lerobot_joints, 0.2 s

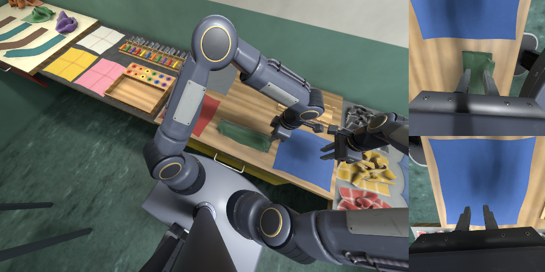R joints -3 18 -17 107 -17 53 -103, 409 -317 913, -2 1 -100, 99 16 -1, 26. L joints -26 51 30 90 -40 66 -17, 382 -107 912, 0 0 -100, -100 0 0, 26. Torso joints 474. Base. Head 30 66. Camera 24 28 1464, 35 20 -91, 50 -87 0
{"right_j1.pos": -3.0, "right_j2.pos": 17.9, "right_j3.pos": -17.4, "right_j4.pos": 107.2, "right_j5.pos": -17.3, "right_j6.pos": 53.1, "right_j7.pos": -102.6, "right_grip.pos": 23, "left_j1.pos": -26.0, "left_j2.pos": 51.2, "left_j3.pos": 29.7, "left_j4.pos": 90.5, "left_j5.pos": -39.8, "left_j6.pos": 66.1, "left_j7.pos": -16.7, "left_grip.pos": 24, "t1.pos": 473.5, "forward.pos": 0.0, "left.pos": 0.0, "turn_left.pos": 0.0, "pan.pos": 29.7, "tilt.pos": 66.1}

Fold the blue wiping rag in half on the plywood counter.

{"right_j1.pos": 0.5, "right_j2.pos": 20.2, "right_j3.pos": -17.9, "right_j4.pos": 104.1, "right_j5.pos": -15.9, "right_j6.pos": 52.7, "right_j7.pos": -105.8, "right_grip.pos": 23, "left_j1.pos": -31.1, "left_j2.pos": 58.5, "left_j3.pos": 28.3, "left_j4.pos": 79.9, "left_j5.pos": -39.6, "left_j6.pos": 68.6, "left_j7.pos": -14.9, "left_grip.pos": 24, "t1.pos": 473.5, "forward.pos": 0.0, "left.pos": 0.0, "turn_left.pos": 0.0, "pan.pos": 29.7, "tilt.pos": 66.1}
